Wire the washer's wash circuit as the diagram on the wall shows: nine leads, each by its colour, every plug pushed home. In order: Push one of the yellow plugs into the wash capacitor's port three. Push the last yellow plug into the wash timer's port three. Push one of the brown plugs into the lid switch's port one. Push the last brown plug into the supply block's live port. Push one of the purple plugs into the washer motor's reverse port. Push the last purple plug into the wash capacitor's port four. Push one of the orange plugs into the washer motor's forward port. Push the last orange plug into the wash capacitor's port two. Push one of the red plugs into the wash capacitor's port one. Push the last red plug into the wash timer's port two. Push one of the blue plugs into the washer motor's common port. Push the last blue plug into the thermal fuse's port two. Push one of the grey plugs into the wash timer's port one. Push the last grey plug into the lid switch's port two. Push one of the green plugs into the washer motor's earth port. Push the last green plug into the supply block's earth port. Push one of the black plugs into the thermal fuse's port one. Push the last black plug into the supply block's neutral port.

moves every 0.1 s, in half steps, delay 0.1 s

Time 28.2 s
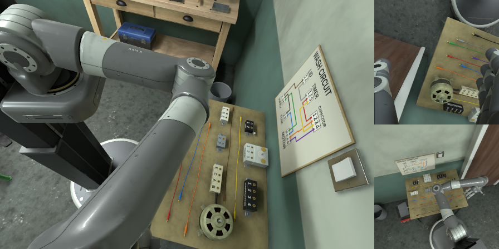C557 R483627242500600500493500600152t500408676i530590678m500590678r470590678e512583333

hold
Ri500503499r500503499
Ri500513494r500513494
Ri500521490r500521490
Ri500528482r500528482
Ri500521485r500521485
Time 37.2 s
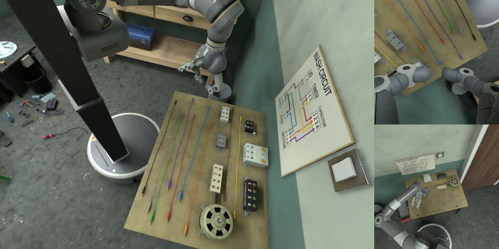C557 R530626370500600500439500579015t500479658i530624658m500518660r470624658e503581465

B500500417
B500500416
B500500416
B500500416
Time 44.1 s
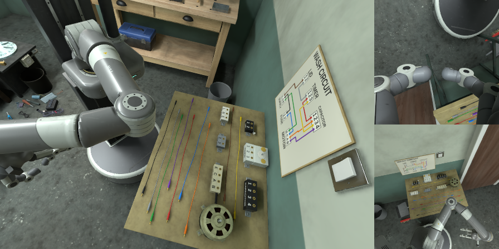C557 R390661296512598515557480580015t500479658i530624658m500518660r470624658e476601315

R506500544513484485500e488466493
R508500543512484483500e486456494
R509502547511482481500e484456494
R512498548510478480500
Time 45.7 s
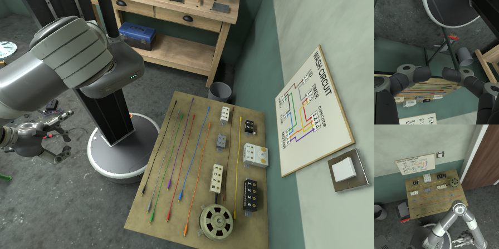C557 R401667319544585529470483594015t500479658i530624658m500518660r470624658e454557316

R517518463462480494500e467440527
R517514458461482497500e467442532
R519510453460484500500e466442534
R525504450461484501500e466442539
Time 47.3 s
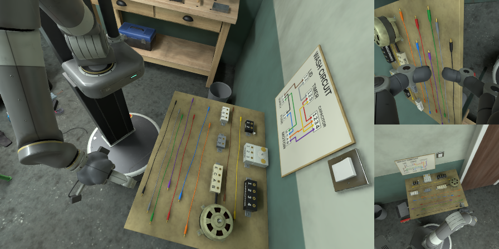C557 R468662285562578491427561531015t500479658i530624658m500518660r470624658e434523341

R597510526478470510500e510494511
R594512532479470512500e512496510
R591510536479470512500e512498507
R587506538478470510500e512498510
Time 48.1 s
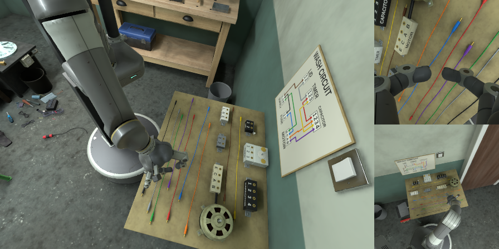C557 R508664300552585490416549475015t500479658i530624658m500518660r470624658e438521345

R567486547479476508500e508494512
R563484547479476508500e507496510
R558484547481478507500e507496510
R555480549481478507500e507496510
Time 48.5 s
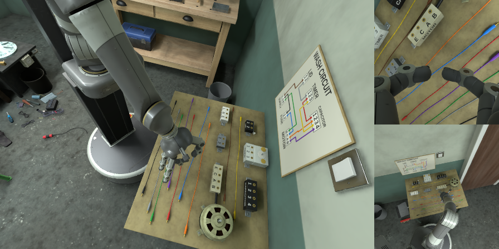C557 R522662311549586486421537452015t500479658i530624658m500518660r470624658e441520348

R549478552481478507500e505496511
R546478549482480504500e503496510
R541478547482480504500e504498509
R538476546482482504500e504496509
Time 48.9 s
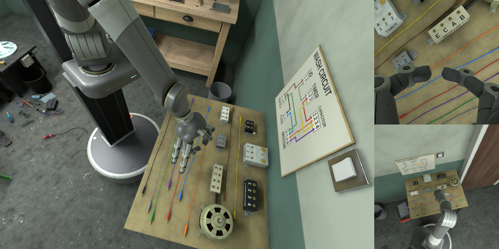C557 R533657322548586481429525435015t500479658i530624658m500518660r470624658e442519350

R533476546485482505500e504496509
R530476543487482504500e502496508
R526478541486484503500e502498508
R524478540486486503500e503498507
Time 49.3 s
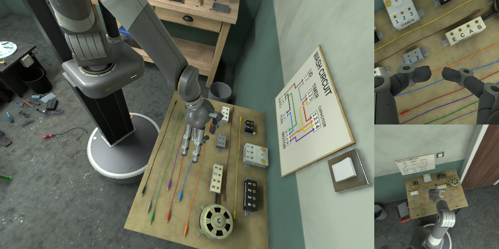C557 R540652332547585477438514423015t500479658i530624658m500518660r470624658e443518352

R520478537488488503500e503496507
R517480534488488503500e501496506
R515482531489490501500e501498506
R514482529489490501500e501498506
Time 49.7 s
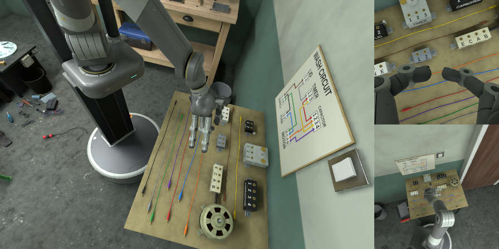C557 R544647340547584473445504416015t500479658i530624658m500518660r470624658e444518354

R512482525490490503500e500498504
R509486522492492502500e500498504
R507488519494494501500e502498504
R505490515496494500500e501498502
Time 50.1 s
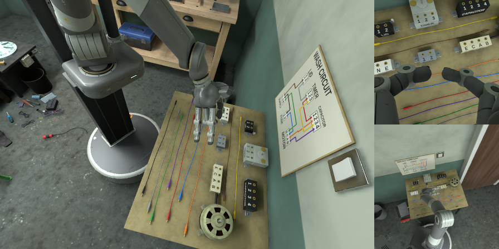C557 R547644345548582471451498413015t500479658i530624658m500518660r470624658e444517355

R505492511496496502500e501500502
R504494509496498502500e501500502
R503496507
hold
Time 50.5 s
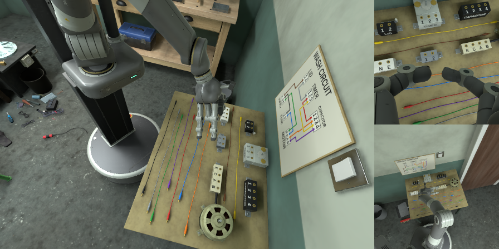C557 R548642348548582469453495412015t500479658i530624658m500518660r470624658e444517356

hold
R519516520500510500500t500497500m500503500e534520479
R538532542500524500500t500494500m500506500e576538474
R552542553500530500500
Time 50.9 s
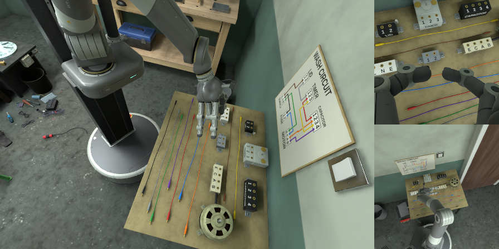C557 R550644351547582467448495415018t500479658i530624658m500520660r470624658e447519354

R553544554500530500500
R552544557500530500500
R556546560501528502500
R559550562504522505500e595566523
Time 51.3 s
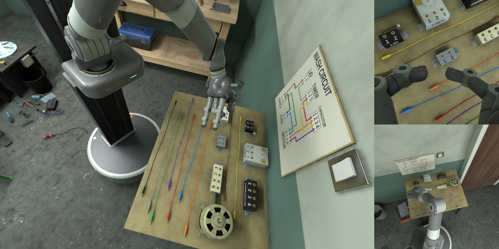C557 R564655364536583457428495431027t500474658i530624658m500524660r470624658e476533357

R560552564508518507500e585570519
R560550560511514508500e576570519
R562550563513506509500e566570517
R562550563513502509500e561574515
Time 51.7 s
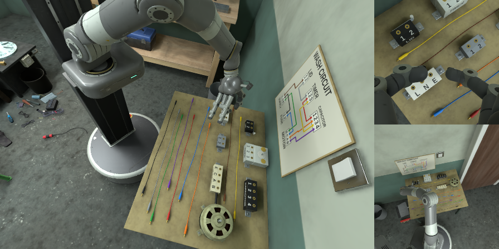C557 R576666377526587459421494439027t500474658i530624658m500524660r470624658e490545360

R561550562516500510500
R549542552515500508500
R524520526
hold
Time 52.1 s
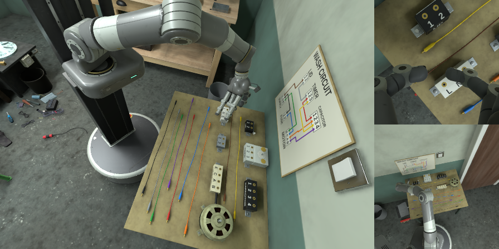C557 R587676389518593467421494439027t500474658i530624658m500524660r470624658e502561365

hold
hold
R502500499
R503502496501500502500
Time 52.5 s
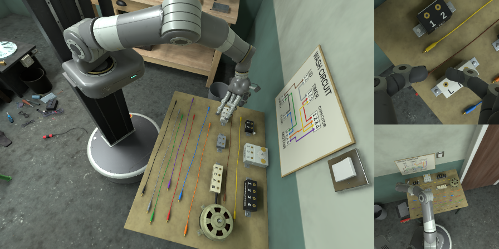C557 R587676389519593468421495439027t500474658i530624658m500524660r470624658e502562365

R521522474508500512500
R541546451518498523500
R541558447518498523500
R527552460514500515500
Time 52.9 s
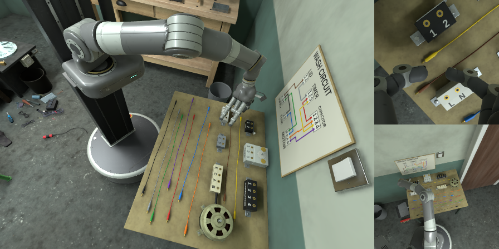C557 R594684381507597477423490437027t500474658i530624658m500524660r470624658e507576361

R514540482508500507500
R505534493
R502522499
hold
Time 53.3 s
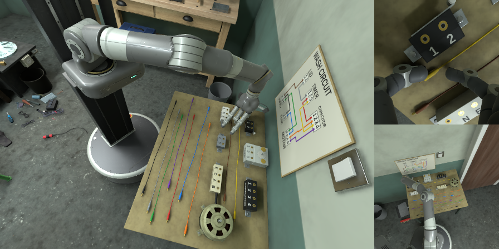C557 R596691379503598480423490437027t500474658i530624658m500524660r470624658e509583361

hold
Rt500505501m500497500
Rt500506501m500495500
Rm500495500
Rt500504500m500495500
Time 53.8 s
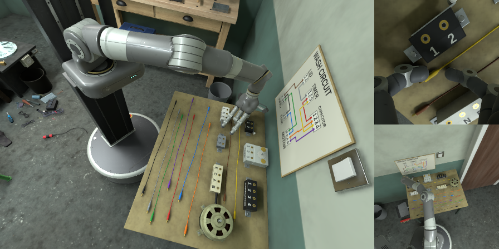C557 R596691379504598480423490437022t500477658i530624658m500522660r470624658e509584361

Rt500503500m500495500
Rm500495500
Rt500503500m500495500
Rt500503500m500495500
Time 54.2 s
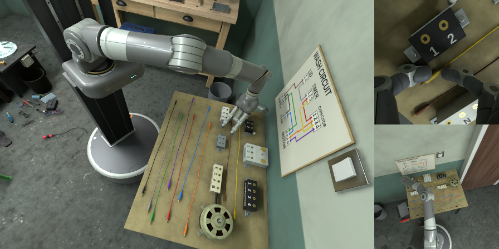C557 R596691379504598480423490437012t500481658i530624658m500517660r470624658e509584361

Rt500504500m500495500
Rt500504500m500495500
Rt500504500m500495500
Rt500504500m500495500
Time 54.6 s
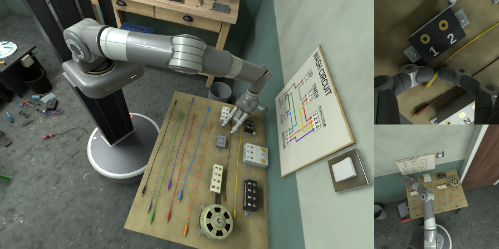C557 R596691379504598480423490437004t500484658i530624658m500511660r470624658e509584361

Rt500499500m500494500
R500490500m500494500
R500476500t500501499m500498498
R500458500t500505498i500499501m500495496r500499501
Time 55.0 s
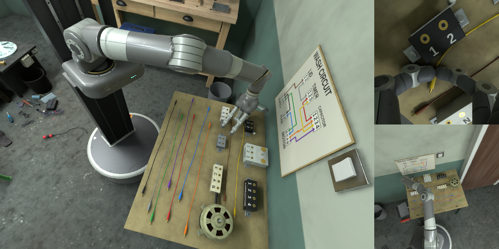C557 R596690379504598480423490437000t500484658i530624658m500506661r470624658e508582361

R499446498t500507497i500495504m500494495r500495504
R500462500i500492506r500492506
R498488501i500491507m500493496r500491507
R501500502t500506497i500492506m500492495r500492506
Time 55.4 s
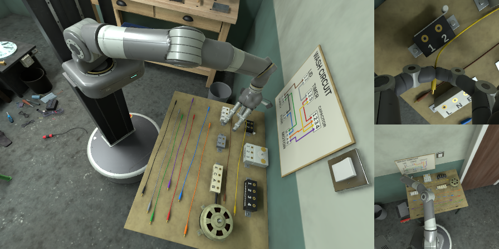C557 R595682379504598480423490437000t500487658i530618663m500506660r470618663e507578360

Ri500492505m500491495r500492505
Ri500492505r500492505
R496472495t500507496i500492505m500490494r500492505
R491430486497502499500i500492505m500489493r500492505e480458485
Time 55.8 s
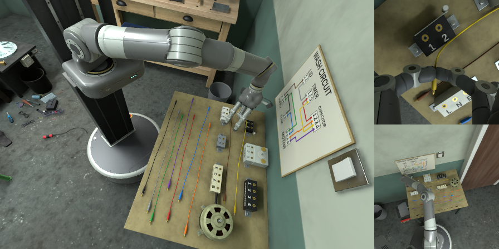C557 R596682379504598480423490437000t500487658i530609668m500506660r470609668e507578360

R482406471494504496500t500508496i500492505m500488493r500492505
R474406455492506493500t500508495i500492504m500487492r500492504
R471410450490506494500t500509495i500495502r500495502
R469410446490506494500m500485491
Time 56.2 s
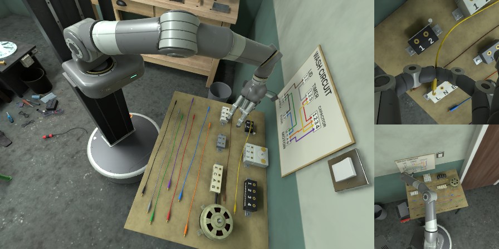C557 R592664373507597476421490440000t500488658i530600674m500506660r470600674e500564356

R468412447490508494500t500510494m500485490
R468412447490508494500i500501500m500484490r500501500
R470410448488508494500t500511493m500483489
R470410448488508493500m500483488e449446496
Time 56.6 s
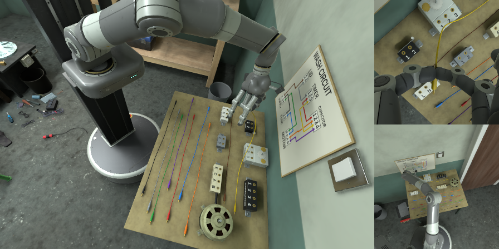C557 R585644361511594468417491444000t500488658i530598675m500506660r470598675e488548353

R470412448488506494500t500512493i500498501m500482488r500498501
R469412446488506494500t500512492m500481487
R470412448488508494500i500497501r500497501
R468412449488508494500
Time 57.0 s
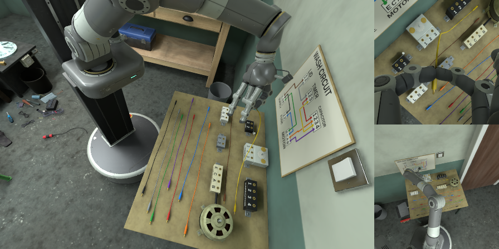C557 R579624349515590459414491450000t500488658i530598675m500506660r470598675e476536353

R468412449488508494500i500498501r500498501
R468412449488508494500
R466416452488508493500e452464515
R462424458486508494500e453466518
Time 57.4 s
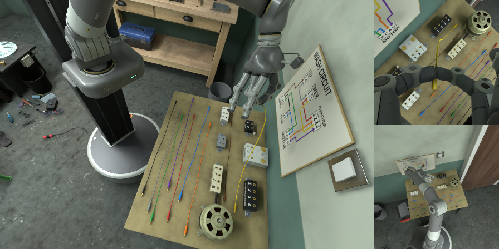C557 R572604337516586451411492456000t500488658i530595676m500506660r470595676e464526356

R458432463484510494500e455466526
R457440470483512493500
R451448477481512494500
R447454481479512494500
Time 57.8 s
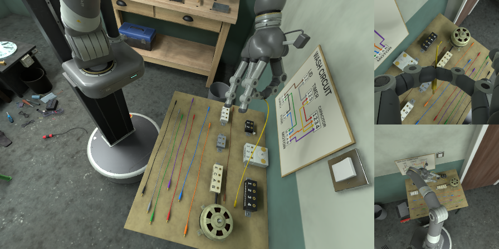C557 R562588328517578440407492463000t500488658i530595676m500506660r470595676e453518362

R442462490479514494500
R437468495479516494500
R434476501477516493500
R429484505475516494500
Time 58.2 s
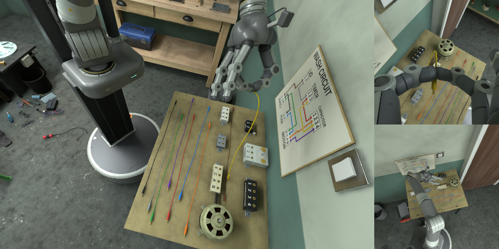C557 R548578325514565426403493476000t500488658i530595676m500506660r470595676e441509377

R427490511474518497500
R426496513472518498500
R427498515472518498500
R424496517472520498500
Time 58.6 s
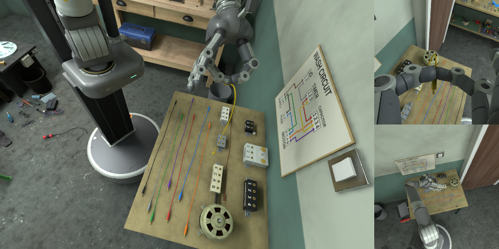C557 R533576327507551414401493487000t500488658i530595676m500506660r470595676e435507386

R429502514473518500500
R440512509477516502500
R457528503483512502500
R477546498487506502500
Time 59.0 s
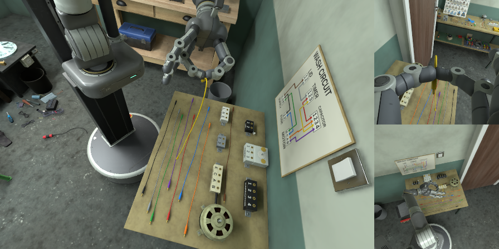C557 R516577330496531405400493502000t500488658i530595676m500506660r470595676e434507389

R496564491492500502500
R515580484496496502500e563524432
R529584477500494500500e570532424
R541580471502492499500e568536429
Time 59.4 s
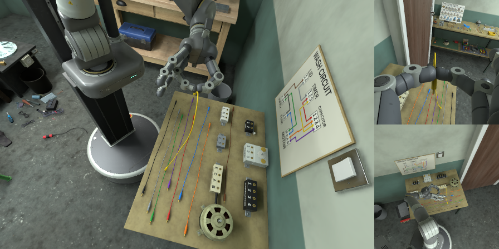C557 R516590328496526404400493502000t500488658i530595676m500506660r470595676e443509380

R550574465502490499500e565540433
R560566458502490499500e561546433
R567562450503490501500e557552434
R571560445503490501500e552554437
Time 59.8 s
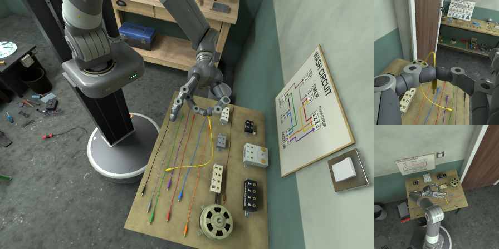C557 R527606320502527404400493496000t500488658i530595676m500506660r470595676e459519364

R574558446502488499500e546558440
R574556446502488499500e541560442
R574556446502488499500e537562444
R573556445502488499500e535564448
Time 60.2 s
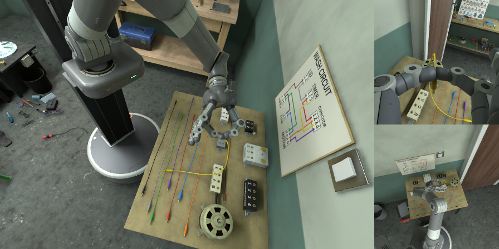C557 R543620308508528404401493490000t500488658i530595676m500506660r470595676e470532351

R573556445502488499500e530566452
R573556445502488499500e527568456
R573556445502488499500e526570458
R573556445502488499500e525570464
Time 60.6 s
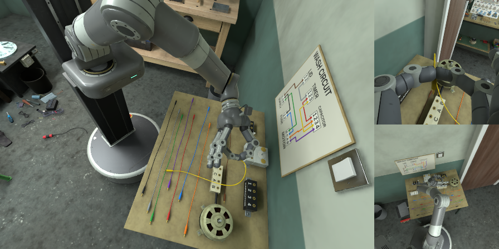C557 R560633296515529405402493483000t500488658i530595676m500506660r470595676e479548341

R573556445502488499500e525572468
R572554447500488500500e524570475
R570554448500488500500e524570482
R567552450500490500500e523570489
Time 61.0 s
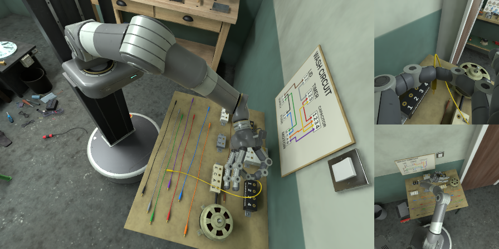C557 R578648283522530407403493475000t500488658i530595676m500506660r470595676e487569333

R555552458497490499500
R543552466494492496500
R527554473491494495500
R515554481488496494500
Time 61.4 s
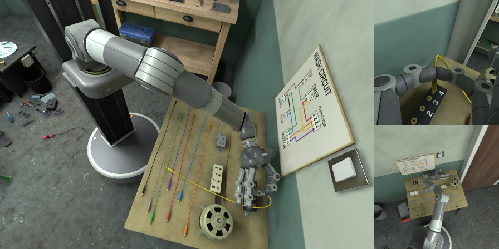C557 R589660275526527407405493471000t500488658i530595676m500506660r470595676e493584334

R506538488489496496500
R502514495
R499500498
hold
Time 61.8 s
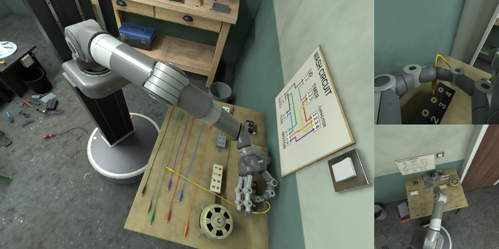C557 R591667273528521406405493470000t500488658i530595676m500506660r470595676e495590335

hold
R498512501
R495526503
R496530497
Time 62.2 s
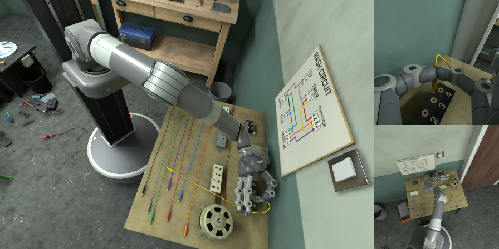C557 R590668273529521406405493469000t500488658i530595676m500506660r470595676e495590335

R501522493
R500512496
R497506504
R494504514
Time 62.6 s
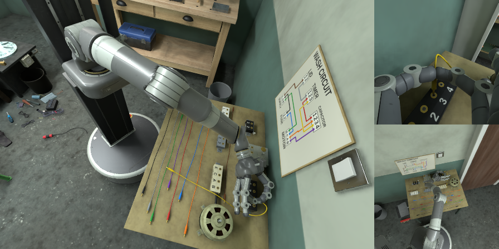C557 R590673272529521406405493469000t500488658i530595676m500506660r470595676e496594335

R492504520
R490506525t500513492
R491508527e499500498
R495512522
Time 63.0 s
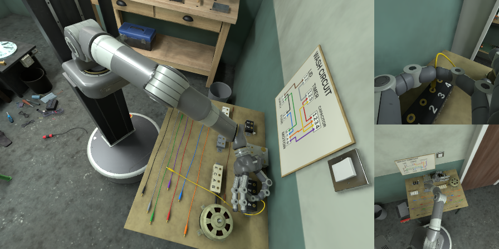C557 R588673276529520406405493469000t500488659i530595676m500506661r470595676e495593335

R499514512m500480486
hold
hold
R495512513t500515490m500477484
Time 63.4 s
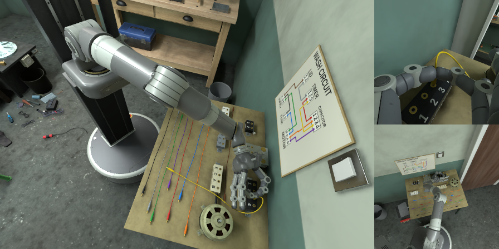C557 R588673277529520406405493470000t500488659i530595676m500506661r470595676e496593335

R493514521t500517489m500474481
R494526519t500517488m500474480
R496536515t500518487m500473479
R495538513
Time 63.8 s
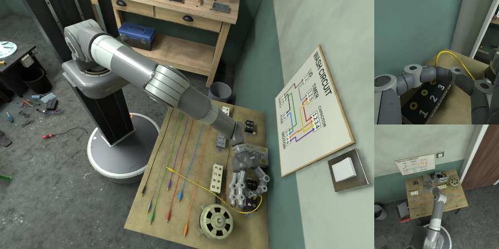C557 R587673278529519406405493470000t500488660i530595676m500506662r470595676e496593335

hold
hold
hold
R497544512
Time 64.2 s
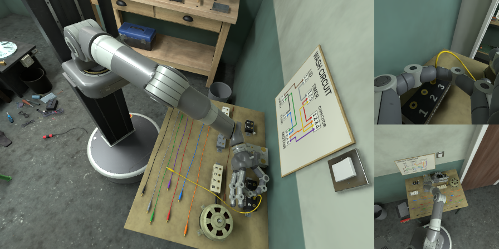C557 R587673279529518406405494470000t500489660i530595676m500506662r470595676e496594336

R497548512
hold
R497550512
R496548511
hold
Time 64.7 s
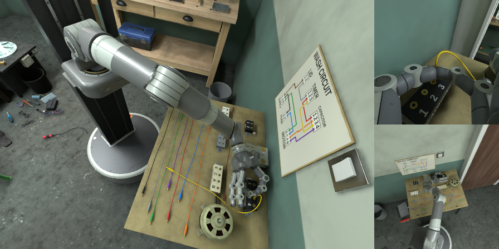C557 R587673279529517406405494470000t500489659i530595676m500506662r470595676e496594336

hold
R498532505
R499518503
R499524507
